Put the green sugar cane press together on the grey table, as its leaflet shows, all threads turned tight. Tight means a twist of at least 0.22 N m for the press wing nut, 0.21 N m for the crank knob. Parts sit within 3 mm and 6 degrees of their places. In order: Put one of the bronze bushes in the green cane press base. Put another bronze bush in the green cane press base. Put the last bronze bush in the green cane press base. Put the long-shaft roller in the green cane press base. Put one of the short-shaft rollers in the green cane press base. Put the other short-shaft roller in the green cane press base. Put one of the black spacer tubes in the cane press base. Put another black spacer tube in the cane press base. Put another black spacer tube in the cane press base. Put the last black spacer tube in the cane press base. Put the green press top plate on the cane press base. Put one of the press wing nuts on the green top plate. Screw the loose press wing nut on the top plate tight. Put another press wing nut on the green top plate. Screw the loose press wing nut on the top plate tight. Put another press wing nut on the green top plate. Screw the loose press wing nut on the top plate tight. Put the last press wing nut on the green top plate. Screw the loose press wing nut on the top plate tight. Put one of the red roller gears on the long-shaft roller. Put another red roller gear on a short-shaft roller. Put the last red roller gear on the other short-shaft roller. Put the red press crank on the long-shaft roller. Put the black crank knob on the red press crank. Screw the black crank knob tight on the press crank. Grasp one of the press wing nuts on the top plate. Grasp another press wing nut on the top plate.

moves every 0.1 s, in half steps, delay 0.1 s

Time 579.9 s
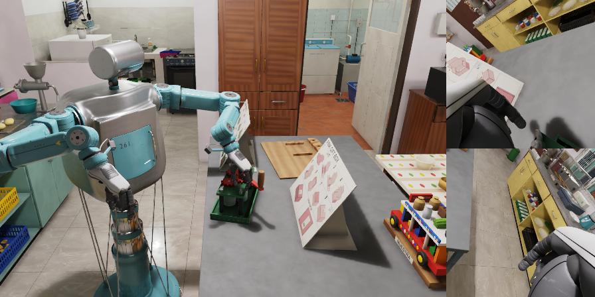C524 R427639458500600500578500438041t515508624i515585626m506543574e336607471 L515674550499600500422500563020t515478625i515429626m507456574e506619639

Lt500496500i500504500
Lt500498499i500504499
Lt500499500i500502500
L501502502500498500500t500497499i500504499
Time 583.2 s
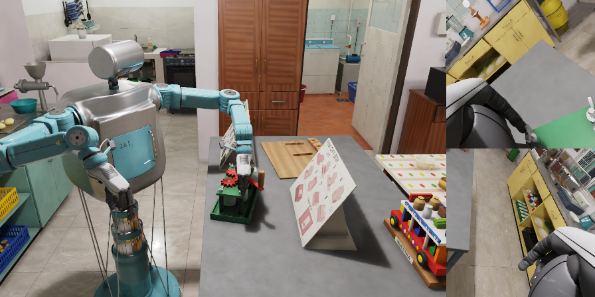C524 R427639458500600500578500438041t515508624i515585626m506543574e336607471 L516678551499600500493500600011t520471624i515435625m506456575e506618645

Lt494493498i501508498m500501497
Lt496489497i502512497
Lt495490497i502511497
Lm500500497
Lt494492498i501509497
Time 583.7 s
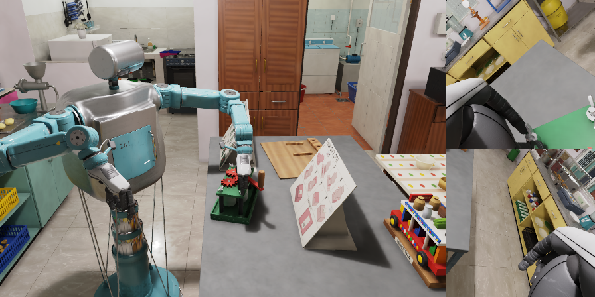C524 R427639458500600500578500438041t515508624i515585626m506543574e336607471 L516678551499600500493500600008t522469624i515436625m506457572e506618645

L500498500500482500500t494495499i501506498
L500498500500456500500t493500500i500501500m500500502
L500484500499462498500t493504500i500495500
L501464502t495505500i500493501
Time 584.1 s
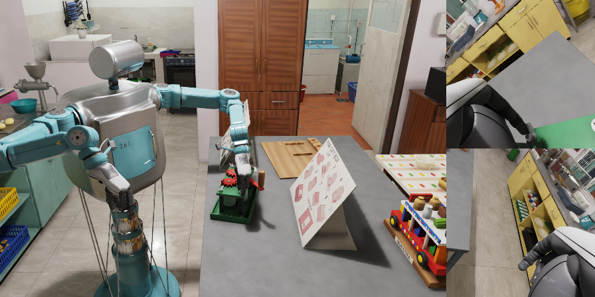C524 R427639458500600500578500438041t515508624i515585626m506543574e336607471 L516678551499600500474500596008t519470624i515438625m506456571e506617646

L500450516500516500500t496505500m500500502
L494448533501544502500m500500502
L493452552501564502500t500501500
L493462566502576501500t500498500i499502500
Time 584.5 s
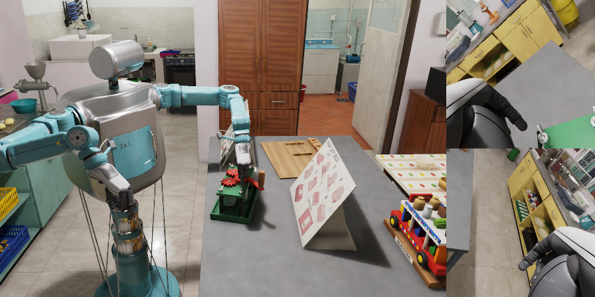C524 R427639458500600500578500438041t515508624i515585626m506543574e336607471 L516668556500600500491500600016t515475624i516432626m506456574e506613650

L493472572500582500500i500503500
L491480573501584502500t501488498i501512497m500500499
L489490574501578502500t500497500i500504500m500500501
L491500573501568502500t501493498i501508498m500500499
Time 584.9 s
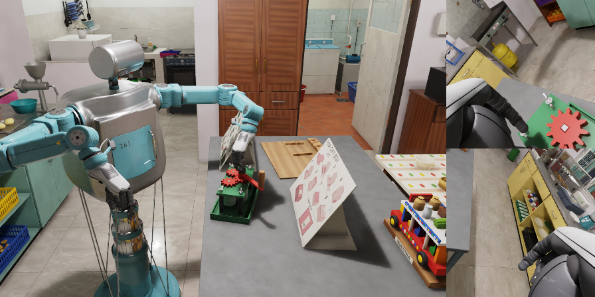C524 R427639458500600500578500438041t515508624i515585626m506543574e336607471 L514662571500600500548500587007t515469624i516438624m506456574e504613657

L492508575501562502500t499504501i499496501m500500501e496496516
L492510575501562502500t500502501i500497501e497496511
L492510575502562499500i499496501
L492512575502562499500
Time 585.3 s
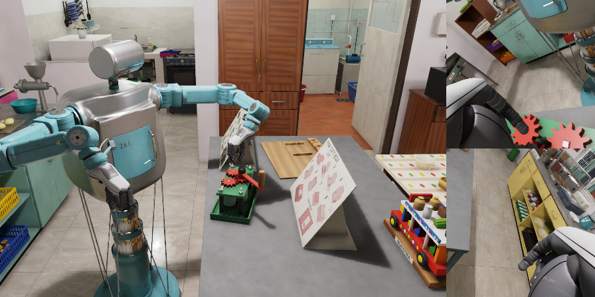C524 R427639458500600500578500438041t515508624i515585626m506543574e336607471 L512663587500600499583500556009t515470624i516437625m506456574e503614660

L491512573502560501500
L492514571502558501500
L493526558502548501500
L495540541502534499500
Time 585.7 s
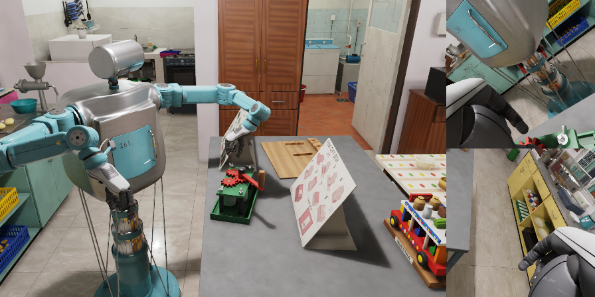C524 R427639458500600500578500438041t515508624i515585626m506543574e336607471 L511666602500600500599500516009t515470624i515437625m506456575e502614663

L498542523502518499500
L500534508
L499520502
L500506500500500500500
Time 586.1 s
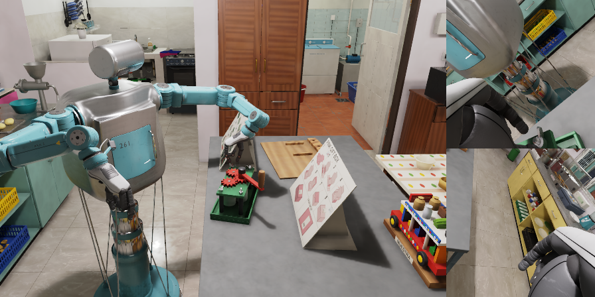C524 R427639458500600500578500438041t515508624i515585626m506543574e336607471 L510674607500600500600500504009t515470624i515437625m506456575e502617664

L500500500
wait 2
L496506501
L492512500500502500500
L494514502
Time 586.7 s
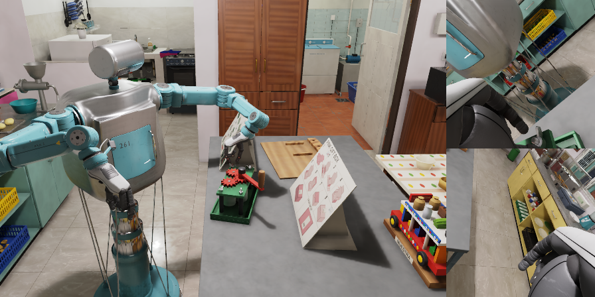C524 R427639458500600500578500438041t515508624i515585626m506543574e336607471 L510674607500600500600500504009t515470624i515437625m506456575e502617664

L498514501
L500514500
L499514498500502500500
L500508500500518500500e506496486
